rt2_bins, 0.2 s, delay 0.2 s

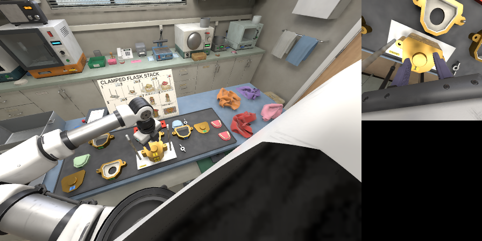R 557 -99 108, 0 0 -100, 35 -94 0, 47. Base. Camera 235 -44 610, 55 -37 -75, -56 -83 0

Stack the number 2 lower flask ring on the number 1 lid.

0 151 121 123 127 127 128 53 128 128 128
